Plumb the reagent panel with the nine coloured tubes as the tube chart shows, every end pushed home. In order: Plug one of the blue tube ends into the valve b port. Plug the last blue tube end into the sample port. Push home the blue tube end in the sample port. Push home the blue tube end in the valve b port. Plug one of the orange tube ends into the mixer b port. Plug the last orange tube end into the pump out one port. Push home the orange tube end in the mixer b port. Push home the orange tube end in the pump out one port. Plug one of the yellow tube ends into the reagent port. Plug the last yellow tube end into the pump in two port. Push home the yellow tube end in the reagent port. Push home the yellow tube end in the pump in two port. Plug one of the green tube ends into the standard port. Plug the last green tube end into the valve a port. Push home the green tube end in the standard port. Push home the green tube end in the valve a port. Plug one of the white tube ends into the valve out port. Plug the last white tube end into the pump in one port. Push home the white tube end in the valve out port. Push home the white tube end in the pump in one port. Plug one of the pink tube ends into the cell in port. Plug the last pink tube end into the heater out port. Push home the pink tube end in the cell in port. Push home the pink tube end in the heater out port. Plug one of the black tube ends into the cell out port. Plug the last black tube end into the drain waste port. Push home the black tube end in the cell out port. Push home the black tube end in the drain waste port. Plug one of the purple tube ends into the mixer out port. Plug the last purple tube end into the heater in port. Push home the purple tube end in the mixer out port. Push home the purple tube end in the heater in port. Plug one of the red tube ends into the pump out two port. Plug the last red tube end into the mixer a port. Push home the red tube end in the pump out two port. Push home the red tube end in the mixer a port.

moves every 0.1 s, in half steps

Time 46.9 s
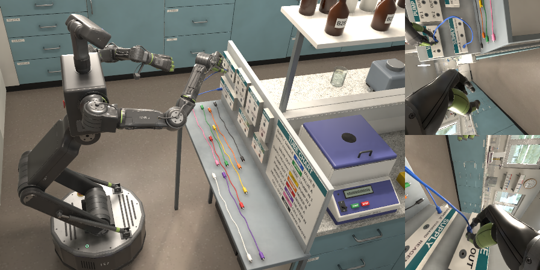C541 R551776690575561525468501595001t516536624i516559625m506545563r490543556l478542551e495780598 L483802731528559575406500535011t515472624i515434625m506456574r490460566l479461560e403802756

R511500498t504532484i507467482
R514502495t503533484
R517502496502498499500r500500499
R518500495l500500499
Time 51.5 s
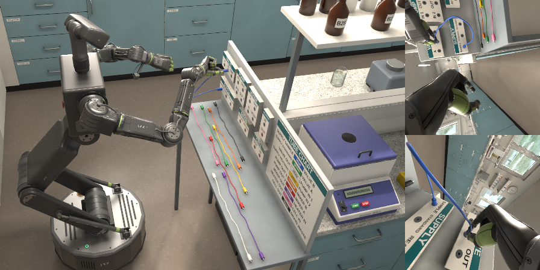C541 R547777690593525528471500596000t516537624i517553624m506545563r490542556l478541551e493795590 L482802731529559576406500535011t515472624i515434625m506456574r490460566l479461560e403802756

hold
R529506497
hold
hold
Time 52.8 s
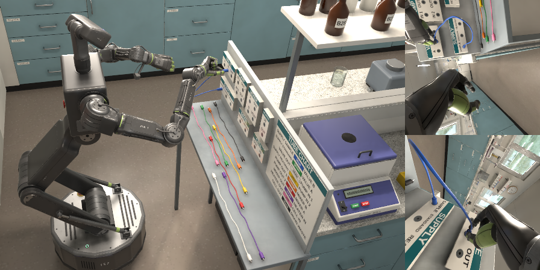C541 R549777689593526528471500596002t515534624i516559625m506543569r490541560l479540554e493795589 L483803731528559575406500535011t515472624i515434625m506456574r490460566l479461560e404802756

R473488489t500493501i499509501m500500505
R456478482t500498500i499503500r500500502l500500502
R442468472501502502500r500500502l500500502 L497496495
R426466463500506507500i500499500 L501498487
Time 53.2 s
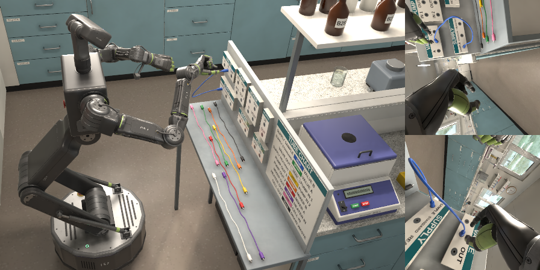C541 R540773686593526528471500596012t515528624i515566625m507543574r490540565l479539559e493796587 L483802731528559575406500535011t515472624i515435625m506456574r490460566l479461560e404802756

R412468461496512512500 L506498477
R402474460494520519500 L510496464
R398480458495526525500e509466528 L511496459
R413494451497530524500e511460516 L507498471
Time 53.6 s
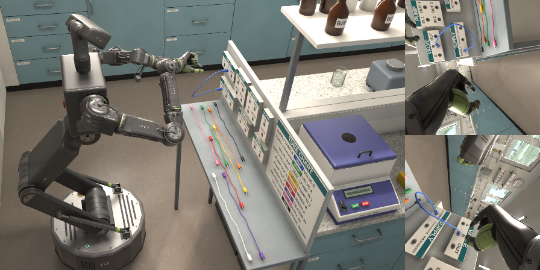C541 R520769678591538515484499599011t515528624i515566625m507543574r490540566l479539560e494792589 L485802724528559575406500535011t515472624i515435625m506456574r490460566l479461560e412806752

R435512440498532521500e512462497 L501498487
R465534424499534516500e508480473
R492552411501536512500e500510454
R508562405502538511500
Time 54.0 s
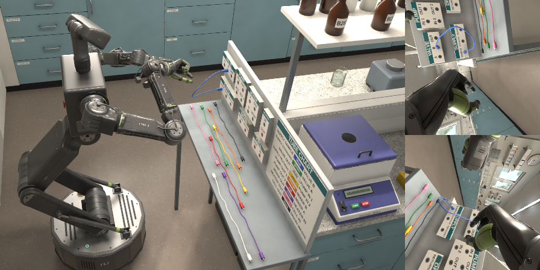C541 R511774664588548496505499600011t515528624i515566625m507543574r490540566l479539560e495789584 L485802723528559575406500535011t515472624i515434625m506456574r490460566l479461560e413806751

R512564404502538511500
R512564404501538509500
R512564404501538509500 L499498498
R512564404501538509500
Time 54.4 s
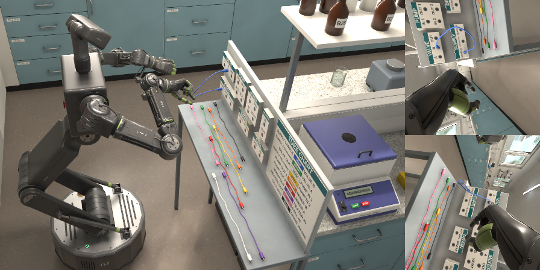C541 R514790640579555471535498593011t515528624i515566625m507543574r490540566l479539560e492798571 L485802723528559575406500535011t515472624i515434625m506456574r490460566l479461560e413806751

R512562407503536508500
R509554418503532508500
R508544434502526506500
R504524461499516503500
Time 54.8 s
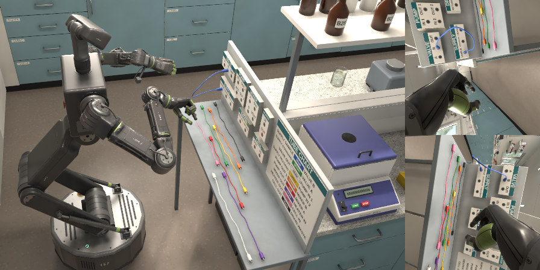C541 R516802622567559455556499583011t515528624i515566625m507543574r490540566l479539560e486804559 L485802723528559575406500535011t515472624i515434625m506456574r490460566l479461560e413806751

hold
hold
hold
hold
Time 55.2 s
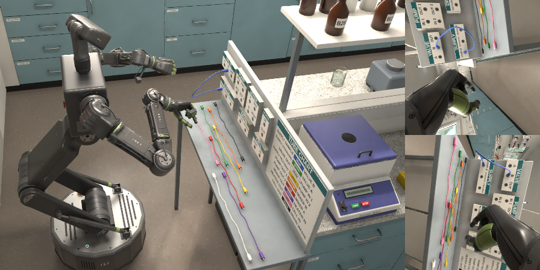C541 R516803620565559453558500581011t515528624i515566625m507543574r490540566l479539560e486804558 L485802723528559575406500535011t515472624i515434625m506456574r490460566l479461560e413806751

hold
R498498501
hold
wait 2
B500497500
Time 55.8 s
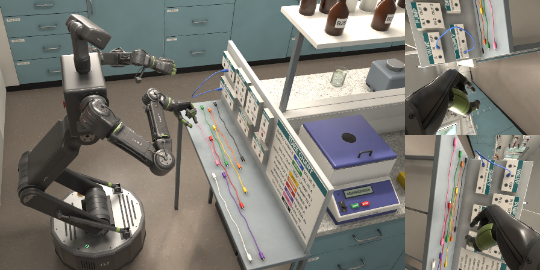C541 R516803621565559453558500581011t515528624i515566625m507543574r490540566l479539560e486804558 L485802723528559575406500535011t515472624i515434625m506456574r490460566l479461560e413806751

B500487500
B501473500
B502459500
B502449500
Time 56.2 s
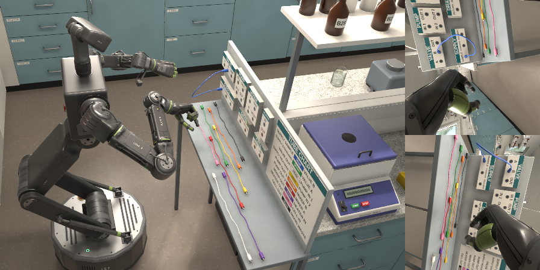C541 R519803612565559453558500581011t515528624i515566625m507543574r490540566l479539560e489804548 L488802714529559575406500535011t515472624i515435625m506456574r490460566l479461560e417806741

B502443500
B502443500
B502445500
B502452500
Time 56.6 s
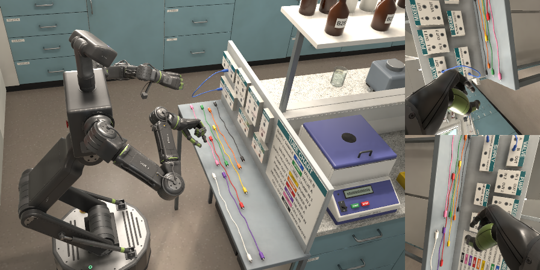C541 R527804587565559453558500581011t515528624i515566625m507543574r490540566l479539560e497804525 L497802689528559576406500535011t515472624i515434625m506456574r490460566l479461560e424806718

B502462500
B501475500
B500489500
hold
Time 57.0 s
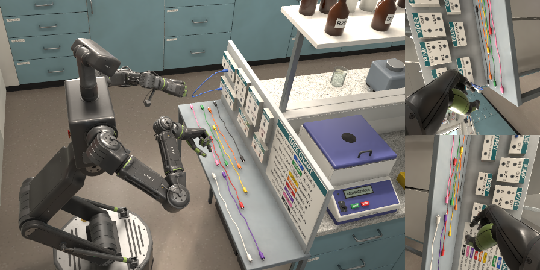C541 R531804575565560453558500581011t515528624i515566625m507543574r490540566l479539560e501804514 L501802677528559576406500535011t515472624i515434625m506456574r490460566l479461560e428806707

hold
hold
hold
hold
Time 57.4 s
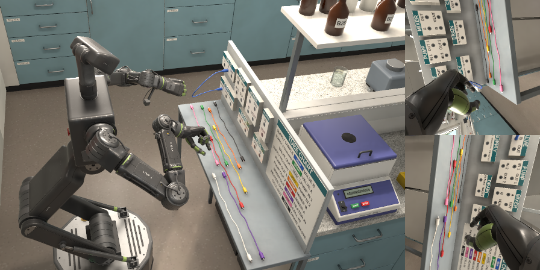C541 R530803577565559453558500581011t515528624i515566625m507543574r490540566l479539560e500804514 L500802679528559575406500535011t515472624i515434625m506456574r490460566l479461560e428806707

hold
hold
hold
R521508510500510500500t500501500i500498500 L502526503500490500500
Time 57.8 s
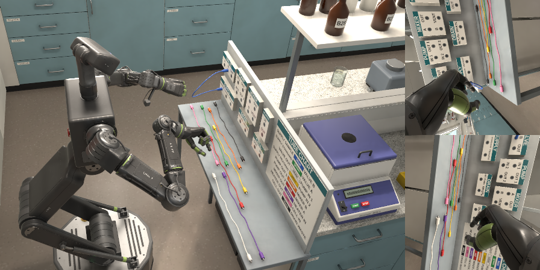C541 R531803577565559453558500581011t515528624i515566625m507543574r490540566l479539560e500804514 L500802679528559575406500535011t515472624i515435625m506456574r490460566l479461560e428806707

R548518518500522500500t500503500i500496499r500500499l500500499 L508556504500478500500
R571526526500530500500t500501501i500498500r501500500l501500500 L516580506500470500500
R583530533500534500500t500503500i500496499r500500499 L521588510502466499500
R587532535500536500500t500499500i500501500r500500501 L533580513501464497500
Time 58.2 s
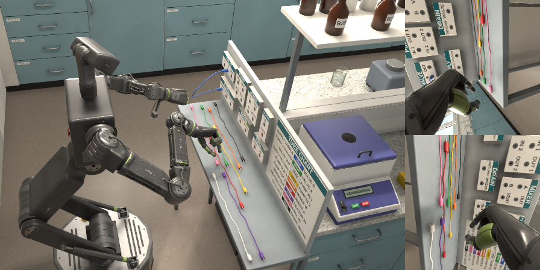C541 R544809582554560440574501567008t515530624i515563625m507543574r490540566l479539559e503806525 L503818681512559580401500515011t515472624i515434625m506456574r490460566l479461560e429814701

R587532535500538500500i500501500 L553562517501464497500
R589532534500538500500t500499500 L578538522501464497500
R588530532500536500500 L596518526501464497500
R577526527502530499500e505476579 L604508528501464497500e590482443
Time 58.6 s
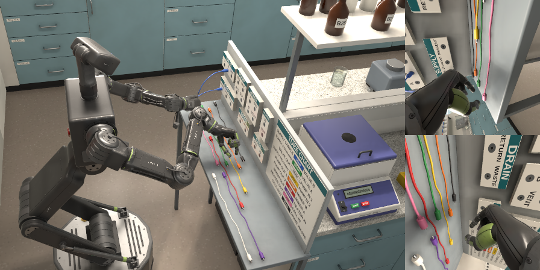C541 R563817588534559427590502544009t515530624i515563625m507544574r490540567l479539560e504804543 L518828686491559580401501488011t515472624i515435625m506456574r490460566l479461560e441818690

R560520520502524499500e504474565 L605504530501466497500
R531510510501514497500 L591500527499470496500
R508502502 L572498521499476496500
R499496498 L541496511
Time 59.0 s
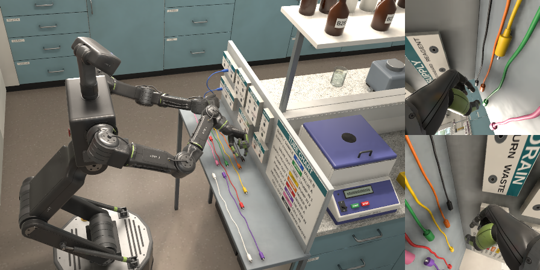C541 R571820591525559424595501533009t515530624i515563625m507544574r490540567l479539560e505800552 L536830691473559576406502465011t515472624i515435625m506456574r490460566l479461560e458812678

L514494503499498498500
L498496501499500498500
hold
R498502501
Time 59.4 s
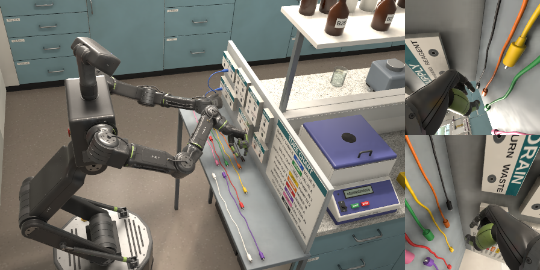C541 R571820591526559424594501533009t515530624i515563625m507544574r490540567l479539560e505800552 L538830692472559576407503464011t515472624i515435625m506456574r490460566l479461560e460811677

R498524501501502502500 L501510497498506501500
R497548502501504502500 L501522494497512502500
R497562502498506501500 L499524496
R496562505 L498520497500504500500
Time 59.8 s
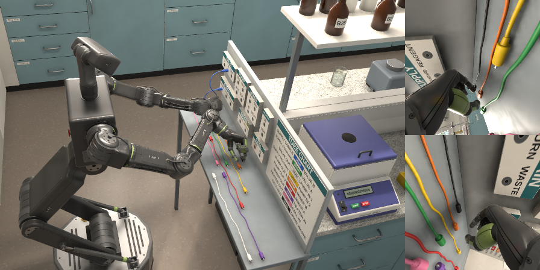C541 R571829592523559423595502530009t515530624i515563625m507544574r490540567l479539560e503804554 L539834691476560576405501469011t515472624i515435625m506456574r490460566l479461560e458813677

R497546502500504500500 L499516498
R497530499502500499500 L499510498
R501516497502496496500
R501510497503492493500
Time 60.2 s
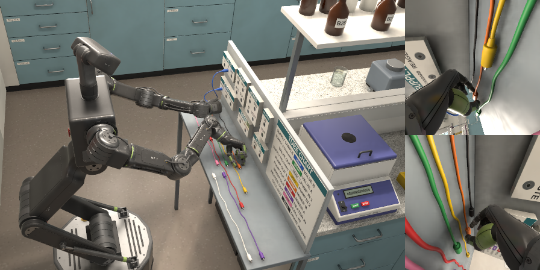C541 R571837592524559423595501530009t515530624i515563625m507544574r490540567l479539560e501807555 L539837691476560576405501469011t515472624i515435625m506456574r490460566l479461560e457814677

hold
R499498498501498497500
hold
R499498498
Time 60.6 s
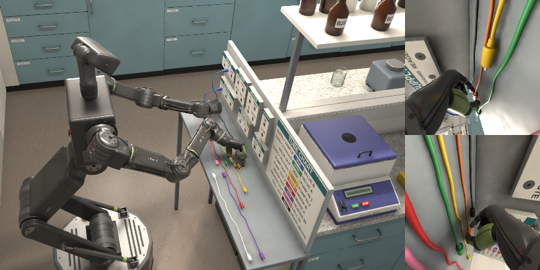C541 R571837592527559424594498533009t515530624i515563625m507544574r490540567l479539560e501808553 L539837691476560576405501469011t515472624i515435625m506456574r490460566l479461560e457814677

hold
hold
R495498496500506500500t500505500i500496500 Lt500496500i500504500
R492498496500512500500
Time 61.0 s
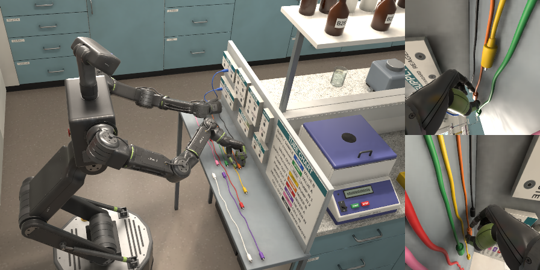C541 R571838592526559424595498531008t515531624i515563625m507544574r490540567l479539560e501808553 L539837691476560576405501469010t515471624i515435625m506456574r490460566l479461560e457814677

Lt500496500i500504500
R497496499t500504500i500496500 Lt500496500i500504500
Rt500502499i500497499r500500499 Lt500496500i500504500
Rt501507498i501493498m500500498r500500498l500500498 Lt500496500i500504500
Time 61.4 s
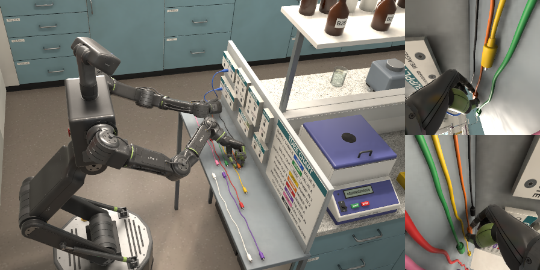C541 R570837592523559423596498528003t515534625i515560626m507544574r490540566l479539560e500807555 L539837691476560576405501469004t515467624i515440625m506456574r490460566l479461560e457814677

Rt501512496i502489496m500500497r500500497 Lt500499500i500502500
Ri502489496r500500497l500500497 Lt500493498i501508498m500500499r500500498l500500499
Rt501512496i502488496m500500497r500500497 Lt501487496i502513496m500500497r500500497l500500497
Rm500500497r500500497l501500497 Lt501486495i502514495
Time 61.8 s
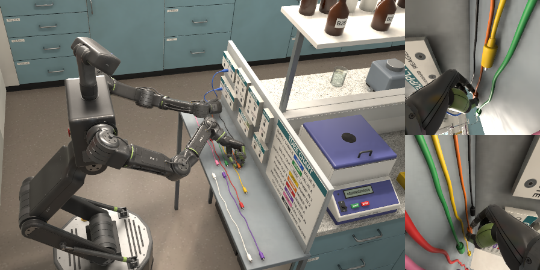C541 R570837592523559423596498528001t515535624i516559625m507544570r490540563l479539557e500807555 L539837691476560576405501469001t515465624i516441626m506456572r490460564l479461558e457814677

Rm500500497r500500497 Lm500500497r500500497
Rm500500497r500500497l501501498 Lm500500497r500500497l501499497
R497490499m500500497r500500497l500500498 L496492498500502500500t502487496m500500497
R494482499500496500500 L495482496500506500500m500500497r500500497
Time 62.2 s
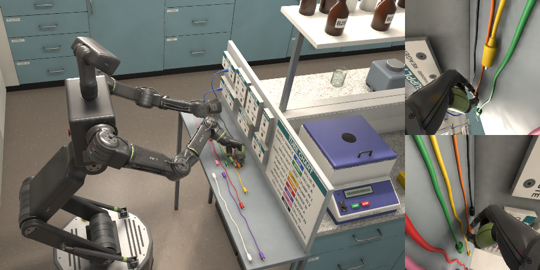C541 R570836592524559423596498528001t515535624i516559625m507544567r490540559l479540554e500807555 L539836691477560577404501470001t515465624i516442625m507456569r491460561l479460555e457814677

R489470498500484500500m500500497r500501497l500500498 L491470494500516500500m500500497r500500497l500500498
R483460500500474500500 L486460490500526500500
R480458499500470500500 L482458488500530500500m500500497r500499497l500500498
R482462498500472500500m500501498r499501499l500501499e509494453 L483462490500528500500
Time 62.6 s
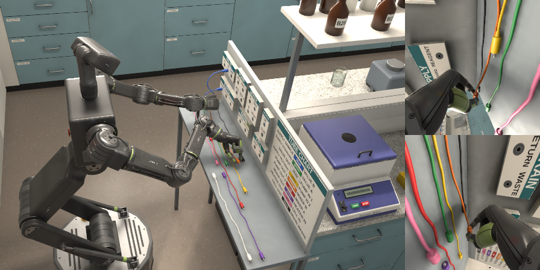C541 R567829592538559429589498546001t515535624i516559625m507544564r490541557l479540552e502808546 L536828689492560580401501489001t515465624i516442625m507456566r491459558l479460552e452814684

R488476496500484500500e508492470 L489476495500516500500
L496490498500506500500m500500497r499499499l500499499
Rr500502499l500501499
hold
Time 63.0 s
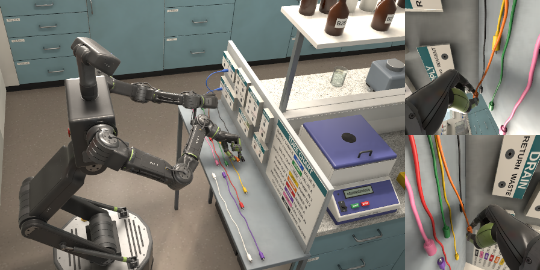C541 R567827592541559430587499550002t515535624i516559625m507545563r490542556l478541551e503807542 L536827689496560580400501494001t515465624i516442625m507456563r490459557l479459551e450814686

Lm500499499r500499499l500499499
hold
hold
hold
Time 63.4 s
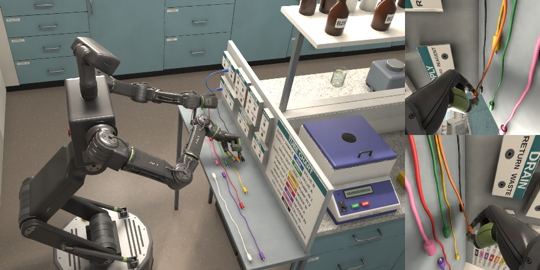C541 R567827592541559430587498549002t515535624i516559625m507545563r490543556l478542551e503807542 L536826689496560580400501494002t515465624i516442625m507455562r490458556l478458551e450814686

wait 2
R499498498
R488490496500498500500 L487494495
R461476493500494500500 L465488485499504503500
R435460486498492501500 L441482475499508503500e473504524
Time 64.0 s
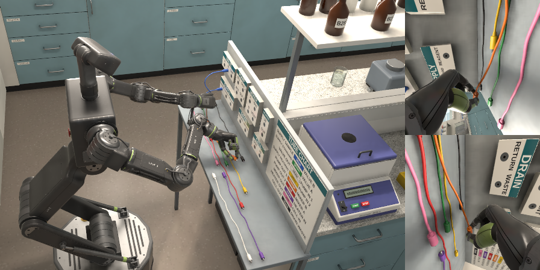C541 R561824591543559432585499552002t515535624i516559625m507545563r490543556l478542551e503807541 L531825687497560580400500496002t515465624i516442625m507455562r490458556l478458551e449814687

R415448483498490501500 L423478466501512502500e463504528
R413448482499488503500 L422476464500512500500
R427456485499488503500 L434478468498512501500
R438464491498488501500e495510496 L446480471499510503500
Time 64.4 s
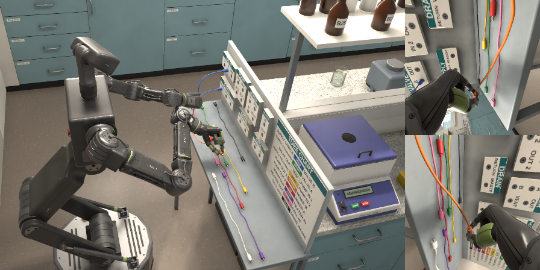C541 R545814589548560436580500560002t515535624i516559625m507545563r490543556l478542551e503807535 L517821680504560580400500505002t515465624i516442625m507455562r490458556l478458551e441816693

R446468496498486501500e470552516 L456476467501514502500
R446470503498474501500e466554511 L463458453501526502500
R449474511498460501500 L471440437499540503500
R456476518500450500500 L484424426498550501500
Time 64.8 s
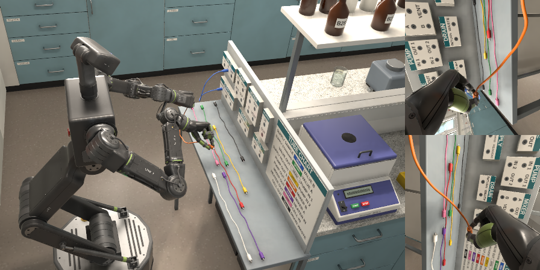C541 R535808591562559448564501577002t515535624i516559625m507545563r490543556l478542551e498815535 L510811669522560577404499528002t515465624i516442625m507455562r490458556l478458551e440814695

R465480524500446500500 L496420423500554500500
R470474528500446500500e509482460 L504418425500556500500
R477464530500446500500 L507416429500554500500
R484450530500448500500 L514414435498550501500
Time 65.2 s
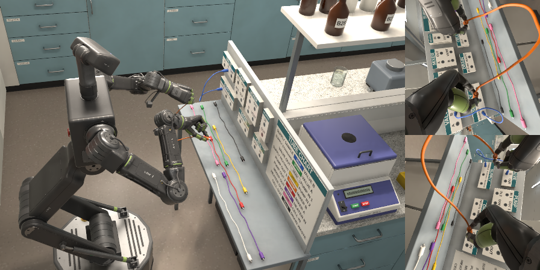C541 R530802599577559477528501596002t515535624i516559625m507545563r490543556l478542551e499812527 L513793653551560562423499564002t515465624i516442625m507455562r490458556l478458551e447808695

R490440531499450503500 L517412437498548501500
R493434532499452503500 L520412440500548500500
R501436533500454500500 L526416446499546498500
R518446534500460500500 L535432459498540501500
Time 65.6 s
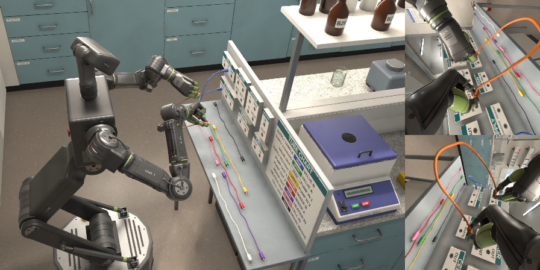C541 R530789607580560504494502600002t515535624i516559625m507545563r490543556l478542551e503804525 L519775640568560541449499586002t515465624i516442625m507455562r490458556l478458551e458797691

R543462534501468502500 L546450476497532502500
R571478536501474502500 L562472494497524502500
R591492537501480502500 L572490509497518502500
R601498538501484502500 L577498517498514504500
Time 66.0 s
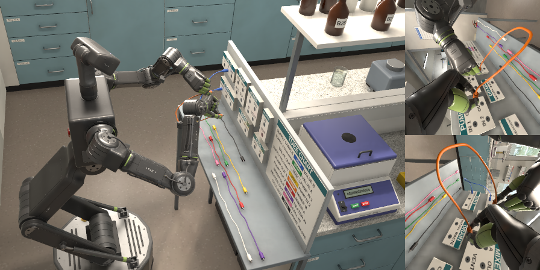C541 R546785615577561518476501597002t515535624i516559625m507545563r490543556l478542551e506799527 L533771639572563528464500593002t515465624i516442625m507455562r490458556l478458551e462793689

R600500536501486502500 L577498520499510503500
R591500530500490500500 L574498520498506501500
R576498526 L568498519499504498500
R554498519499498498500 L552496515
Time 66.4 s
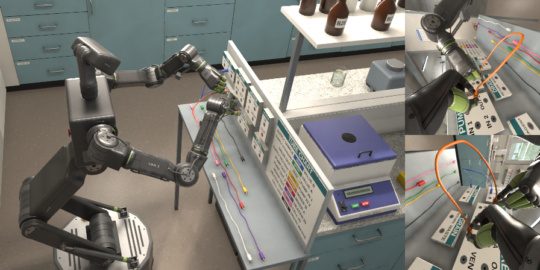C541 R565785622575562523470501595002t515535624i516559625m507545563r490543556l478542551e509794534 L550771643573564524469500595002t515465624i516442625m507455562r490458556l478458551e465789686

R532500512 L531496510
R513498505 L512496504500500500500
hold
hold
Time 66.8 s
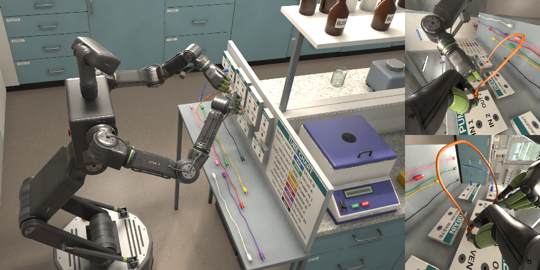C541 R568785623575562523470502595002t515535624i516559625m507545563r490543556l478542551e509792536 L553771644573564524469500595002t515465624i516442625m507455562r490458556l478458551e466788685

L497498499
R499500498
hold
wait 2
R502498499501500502500
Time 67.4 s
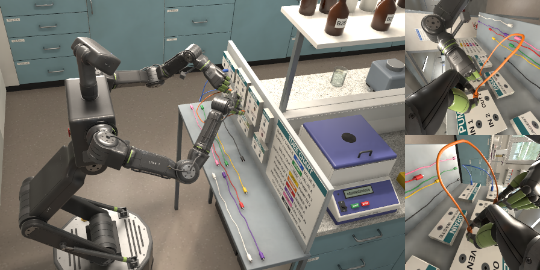C541 R568785623576561523470502595002t515535624i516559625m507545563r490543556l478542551e509792536 L553771644573564524469500595002t515465624i516442625m507455562r490458556l478458551e466788685

R507498500499498503500
R508498502
R506498501
R506498501
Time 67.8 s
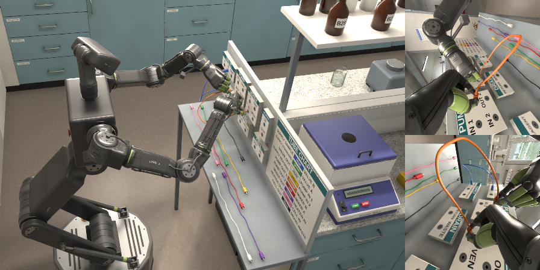C541 R570786623574563523469501595002t515535624i516559625m507545563r490543556l478542551e510792537 L553771644573564524469500595002t515465624i516442625m507455562r490458556l478458551e466788685

R506496501
R503496501
R502498499500502500500
hold
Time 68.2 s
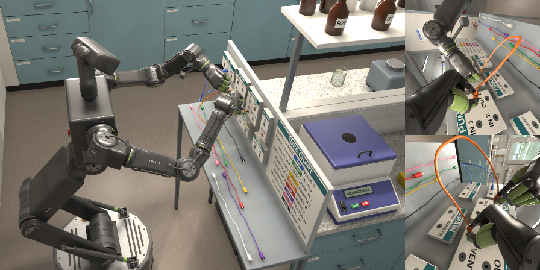C541 R571785623574563523469501595002t515535624i516559625m507545563r490543556l478542551e510791538 L552771644573564524469500595002t515465624i516442625m507455562r490458556l478458551e466788685

hold
hold
hold
hold
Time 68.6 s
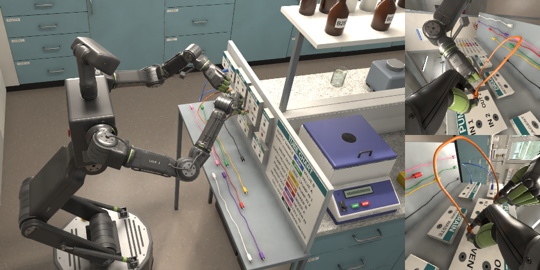C541 R571786623574563523470501595001t515535624i516559625m507545563r490543556l478542551e510791538 L552771644573564524469500595002t515465624i516442625m507455562r490458556l478458551e466788685

R504498499t503520493i504480492m500500501r500500501l500500501
R509498499t504531485i506470484
R512500499t505533484i506468482
R512500499500498500500i504467482m500500499r500500499
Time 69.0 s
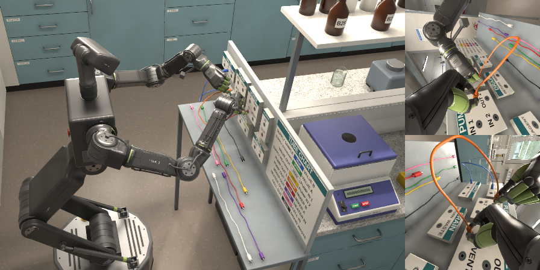C541 R572785623574563523469501595000t516536624i517558625m507545564r490543557l478542552e510791538 L552771644573564524469500595002t515465624i516442625m507455562r490458556l478458551e466788685

R513500498i505468482l501500499
R516500499500498500500
R515502497t502533484
hold
